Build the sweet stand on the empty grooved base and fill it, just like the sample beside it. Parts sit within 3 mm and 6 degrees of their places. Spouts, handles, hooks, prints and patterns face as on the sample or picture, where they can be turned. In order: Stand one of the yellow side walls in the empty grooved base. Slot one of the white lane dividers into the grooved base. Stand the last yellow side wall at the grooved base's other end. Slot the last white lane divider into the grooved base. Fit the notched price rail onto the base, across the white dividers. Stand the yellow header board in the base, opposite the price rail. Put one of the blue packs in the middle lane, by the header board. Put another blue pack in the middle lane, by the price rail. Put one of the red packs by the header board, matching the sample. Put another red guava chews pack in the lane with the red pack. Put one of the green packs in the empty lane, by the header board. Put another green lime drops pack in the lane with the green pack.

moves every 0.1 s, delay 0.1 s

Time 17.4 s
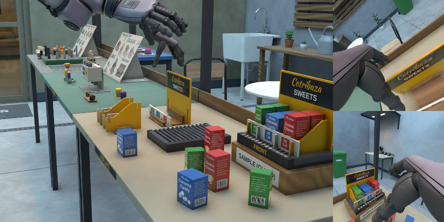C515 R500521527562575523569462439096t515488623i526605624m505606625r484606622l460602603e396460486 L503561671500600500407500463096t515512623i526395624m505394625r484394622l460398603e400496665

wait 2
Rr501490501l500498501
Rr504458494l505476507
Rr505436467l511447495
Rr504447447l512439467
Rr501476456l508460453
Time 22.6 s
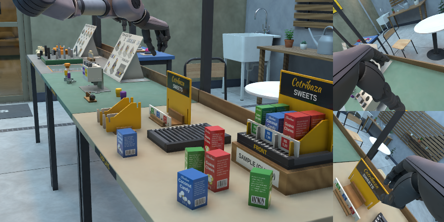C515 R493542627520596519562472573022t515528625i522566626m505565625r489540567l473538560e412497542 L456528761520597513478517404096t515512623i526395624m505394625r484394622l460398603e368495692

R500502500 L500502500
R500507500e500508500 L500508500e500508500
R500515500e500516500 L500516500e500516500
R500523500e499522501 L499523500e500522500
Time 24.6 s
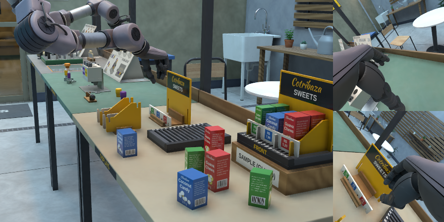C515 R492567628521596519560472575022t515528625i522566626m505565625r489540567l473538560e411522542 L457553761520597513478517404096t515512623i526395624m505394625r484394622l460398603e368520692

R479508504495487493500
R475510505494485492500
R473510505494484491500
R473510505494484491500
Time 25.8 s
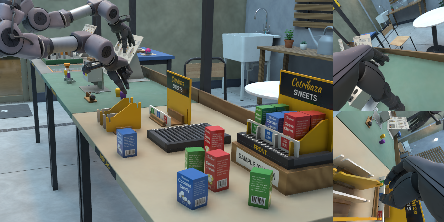C515 R461579634545588517492486599022t515528625i522566626m505565625r489540567l473538560e385528549 L456553761520597513478517404096t515512623i526395624m505394625r484394622l460398603e368520692

R474511505494484491500
R477512505494485492500
R481513505495486493500
R491514505497491495500
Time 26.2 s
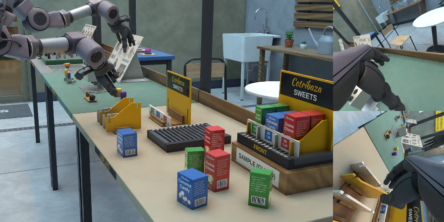C515 R451584637552583520469497595022t515528625i522566626m505565625r489540567l473538560e375529555 L456553761520597513478517404096t515512623i526395624m505394625r484394622l460398603e368520692

R501515504498496498500
R505509503
L500500500
hold
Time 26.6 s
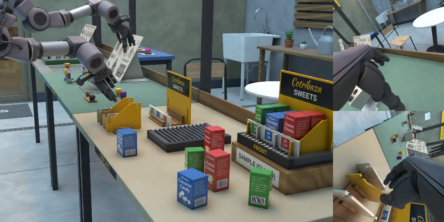C515 R451588638553582521463500593022t515528625i522566626m505565625r489540567l473538560e374530559 L456553761520597513478517404096t515512623i526395624m505394625r484394622l460398603e368520692

hold
R503505501t500503500i500497500m500498500
R506510503t500504499i500497499r500500499l500500499
R509514504t501512497i499493498m500494498r500500498l500500498
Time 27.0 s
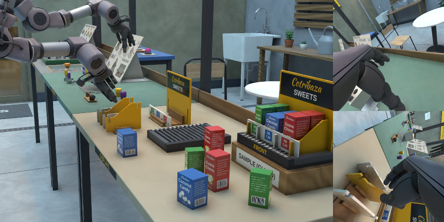C515 R451590638553582521463500593020t515530624i522564626m505564625r489540567l473538560e374530559 L456553761520597513478517404096t515512623i526395624m505394625r484394622l460398603e368520692

R509515504t500502500i500498500m500498500r500500499l500500499
R508514504t501508498i500496499m500496498r500500499l500500499
R506511503t499495502i500502501m500501501r500500501l500500501
R504506502t500497501i500501500
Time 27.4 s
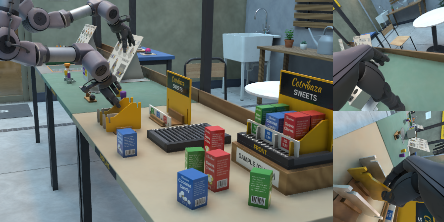C515 R455596640553582521463500593008t516537623i522560625m505560624r489540565l473538559e378532561 L456553761520597513478517404096t515512623i526395624m505394625r484394622l460398603e368520692

hold
hold
Rt500502500i500499500m500498500
Rt500505500i500496500m500495500
hold
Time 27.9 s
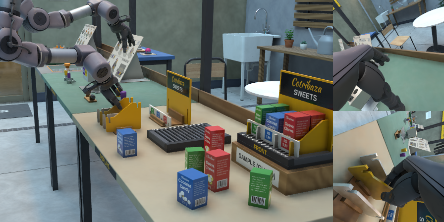C515 R456597640553582521463500593013t515533624i522561625m505561625r489540566l473538560e380533562 L456553761520597513478517404096t515512623i526395624m505394625r484394622l460398603e368520692

Rt500505500i500496500m500495500
Rt500504500i500496500m500495500
Rt500504500i500496500m500495500
Rt500499500i500495500m500500499
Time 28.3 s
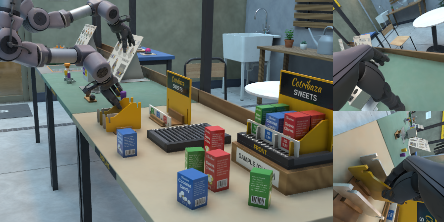C515 R456597640553582521463500593004t515538625i521557625m505556626r489540566l473538560e380533562 L456553761520597513478517404096t515512623i526395624m505394625r484394622l460398603e368520692

Rt500503499i500499500m500498499
Rt501514495i500495498m500493497r500500499l500500499
Rt503525490i499491496m500488495r500500497l500500497
R500499500t504530486i499487494m500486492
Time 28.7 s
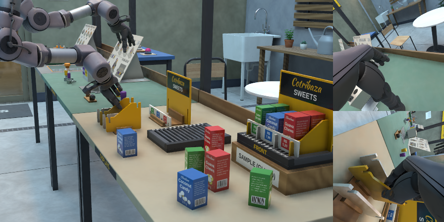C515 R456597640553582521463500593002t515538625i521555626m505554626r489540566l473538559e380533562 L456553761520597513478517404096t515512623i526395624m505394625r484394622l460398603e368520692

R500492500m500486492r500500497
R500484500t504528487i499487494r500500497l500500498
R501476498500501500500l500500498
R503470496500502500500r500500497l500500498
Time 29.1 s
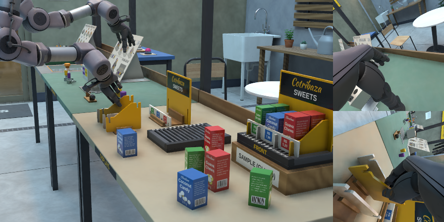C515 R456593640553582521463500593000t515540624i521554625m505553625r489540562l473538556e379532561 L456553761520597513478517404096t515512623i526395624m505394625r484394622l460398603e368520692

R507464492500506500500m500486492r500501497l500500498
R511459487500510500500
R514458482500514500500r500501497l500501498
R517462478500516499500
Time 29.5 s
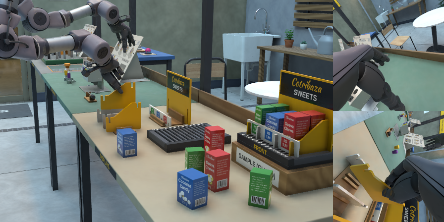C515 R458579637554582517471500596000t515540624i521554625m505553625r488541559l473538554e379530556 L456553761520597513478517404096t515512623i526395624m505394625r484394622l460398603e368520692

R519476476500518499500
R520490475500519500500r500501499l500501499
R520498475500520500500
R520500475500520499500
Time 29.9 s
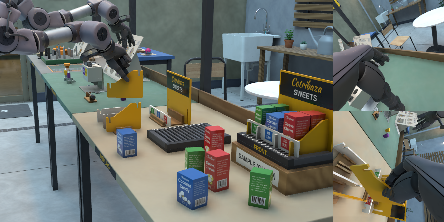C515 R466568626557582503496500600000t515540624i521554625m505553625r488542556l473539552e383526546 L456553761520597513478517404096t515512623i526395624m505394625r484394622l460398603e368520692

R520501474500520499500r500501499l500501499
R520501474500519499500
R521501474500519499500
R521501473499520500500
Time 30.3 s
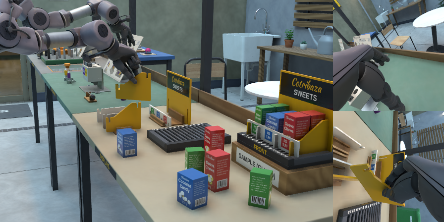C515 R474567615556582487523499597000t515540624i521554625m505553625r488543555l472540551e387523541 L456553761520597513478517404096t515512623i526395624m505394625r484394622l460398603e368520692

R521501474499520500500
R521501474500520499500
R522501474500520499500
R521501473499520500500
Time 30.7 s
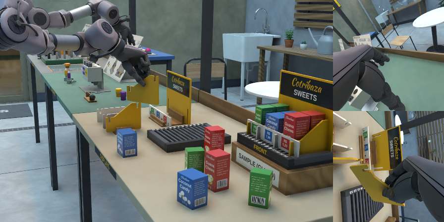C515 R483568603550582472550499587000t515540624i521554625m505553625r488543555l472540551e394519536 L456553761520597513478517404096t515512623i526395624m505394625r484394622l460398603e368520692

R521501474499520500500
R521504474500520500500
R521515474500519500500
R520528476499517500500
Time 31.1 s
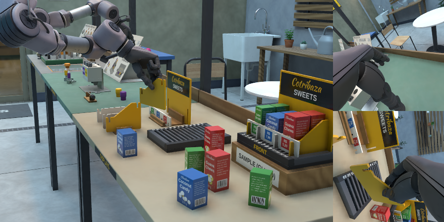C515 R491568592539582459573499569000t515540624i521554625m505553625r488543555l472540551e403517534 L456553761520597513478517404096t515512623i526395624m505394625r484394622l460398603e368520692

R516538480499515499500
R512540486500511499500
R506534491500507500500
R502523496
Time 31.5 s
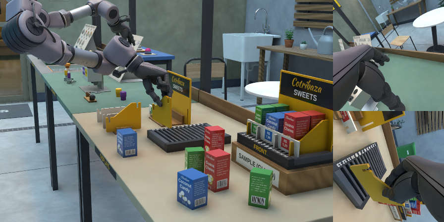C515 R498582583530582451586499551000t515540624i521554625m505553625r488543555l472540551e404523541 L456553761520597513478517404096t515512623i526395624m505394625r484394622l460398603e368520692

R500512499
hold
hold
hold
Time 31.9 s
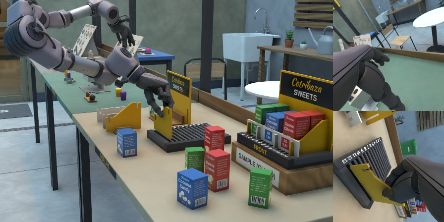C515 R498589581529582450587500549000t515540624i521554625m505553625r488543555l472540551e403525545 L456553761520597513478517404096t515512623i526395624m505394625r484394622l460398603e368520692

R501502502500501501500
R502505503500502502500
R502507503
R500509501499501501500
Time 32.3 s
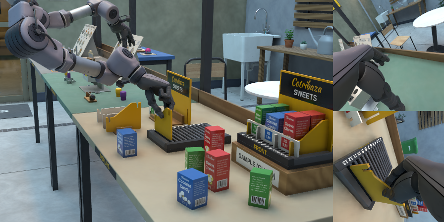C515 R499590582526582450588501548000t515540624i521554625m505553625r488543555l472540551e403526546 L456553761520597513478517404096t515512623i526395624m505394625r484394622l460398603e368520692

R499510500
R500509501
R500508500
R500507499
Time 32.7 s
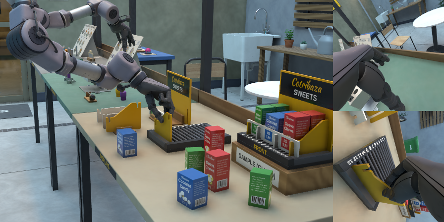C515 R499594582526582449588502547000t515540624i521554625m505553625r488543555l472540551e403528549 L456553761520597513478517404096t515512623i526395624m505394625r484394622l460398603e368520692

hold
Rt505527488i499486494m500485492
hold
R500501500
hold
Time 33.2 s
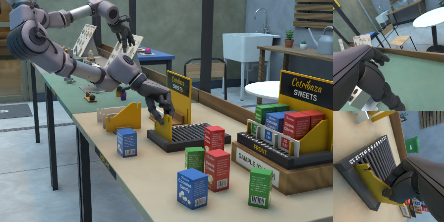C515 R499595582526582449588502547000t515540624i521554625m505553625r488543555l472540551e403529550 L456553761520597513478517404096t515512623i526395624m505394625r484394622l460398603e368520692

Rt503521492i499490496m500489494
R500500500t501507498i500497499m500496498
Rt500499500i500501500m500501500
hold
R500500500i500501500m500501500
Rt500500499i500501500
R500499501t500498500i500503500m500503500
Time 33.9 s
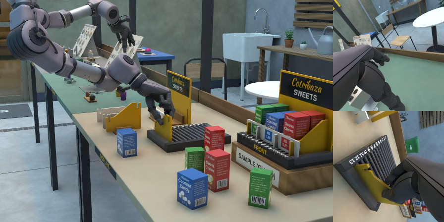C515 R499595582526582449588502547004t515537625i521556625m505555626r488543555l472540551e403529550 L456553761520597513478517404096t515512623i526395624m505394625r484394622l460398603e368520692

R498493504t500493500i501506500m500508500r500499503l500499502
R495485509t500493500i501506500m500508499r500497506l501498505
R490479514500497500500t500495500r500497507l501498506
R485476519500493500500m500502500r500498506l500499505
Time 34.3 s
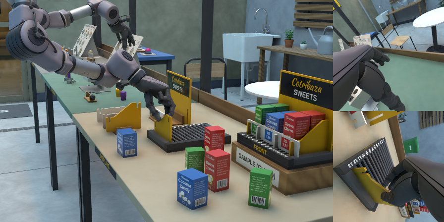C515 R498591585526582449588502548016t515531624i522562625m505562625r488541559l473538554e402529550 L456553761520597513478517404096t515512623i526395624m505394625r484394622l460398603e368520692

R479476522500487500500r500500505l500500504
R476477525500483500500t500499500i500502500m500501500
R473484526500481500500t500498500m500502500
R473492526501481500500i500502500r500500501
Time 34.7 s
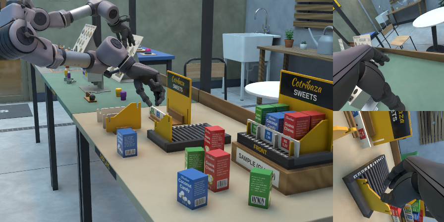C515 R489581595536582455577502564019t515530624i522564625m505564625r489540565l473538559e395528548 L456553761520597513478517404096t515512623i526395624m505394625r484394622l460398603e368520692

R473497526501481500500
R474499526500480500500
R474501527500480500500
R474501526501481500500
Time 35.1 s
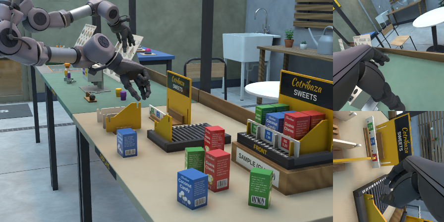C515 R478580606547582467556502583022t515528625i522565625m505565625r489540566l473538559e384528550 L456553761520597513478517404096t515512623i526395624m505394625r484394622l460398603e368520692

R473501526501481500500
R473501526501480500500
R474501527500480501500
R474500527500480501500
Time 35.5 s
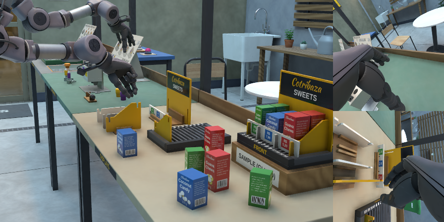C515 R467580618555582482530501595022t515528625i522565625m505565625r489540566l473538559e373528556 L456553761520597513478517404096t515512623i526395624m505394625r484394622l460398603e368520692

R474500527501480501500
R473501526501480501500
R474504526501480501500
R474507526500480501500
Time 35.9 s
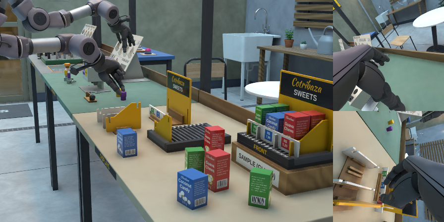C515 R457580630558582498502501600022t515528625i522565625m505565625r489540566l473538559e365528562 L456553761520597513478517404096t515512623i526395624m505394625r484394622l460398603e368520692

R475513526500480501500
R475520526501481501500
R479525525501482501500
R483527522500484501500
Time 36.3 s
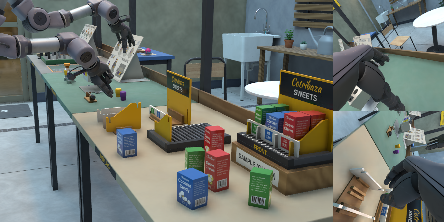C515 R446586642556582514475500597022t515528625i522565625m505565625r489540566l473538559e361529569 L456553761520597513478517404096t515512623i526395624m505394625r484394622l460398603e368520692

R493524515500490501500
R501519509500495501500
R504511503
hold
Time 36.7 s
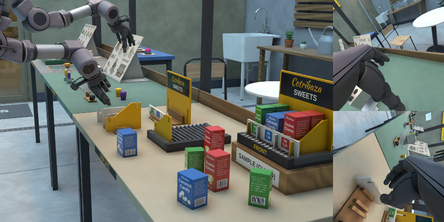C515 R444595648553582521462500593022t515528625i522565625m505565625r489540566l473538559e365532573 L456553761520597513478517404096t515512623i526395624m505394625r484394622l460398603e368520692

hold
hold
R503504501t500502500i500499500m500499500
R506509503
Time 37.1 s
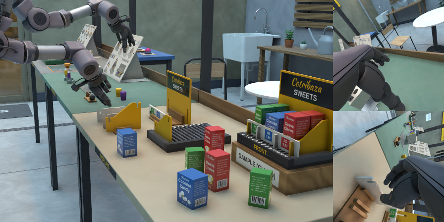C515 R444595648553582521462500593022t515528625i522565625m505565625r489540566l473538559e366532573 L456553761520597513478517404096t515512623i526395624m505394625r484394622l460398603e368520692

R510514504t501509498i500496499m500496499r500500499l500500499
R511516504t500502500i500499500m500499500r500500501l500499500
R509514503t500502500i500499500m500499500r500500501
R506510503t501510497i500495499m500495498r500500499l500500499
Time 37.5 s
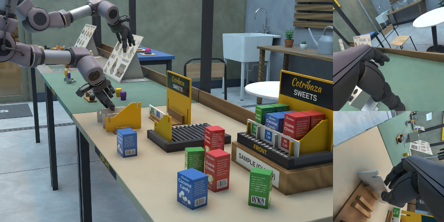C515 R448601649553582521462500593015t515534624i522563625m505563625r489540566l473538559e371534574 L456553761520597513478517404096t515512623i526395624m505394625r484394622l460398603e368520692

R503506501t500499500i500499500m500499500r500500499l500500501
Rt500503499i500498500m500498500l500501500
Rt499494502i500501501m500501502r500500501l500500501
R500500500t499497501
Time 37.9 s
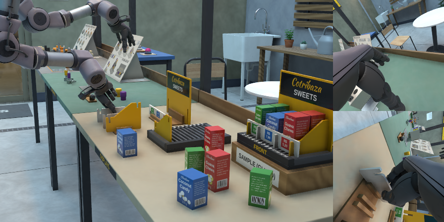C515 R450603650553582521462500593010t515536623i522561625m505561625r489540565l473538559e374535575 L456553761520597513478517404096t515512623i526395624m505394625r484394622l460398603e368520692

Rt500501501i500497500m500496500
Rt500504501i500495500m500494500
Ri500495500
Rt500505500i500495500m500495500
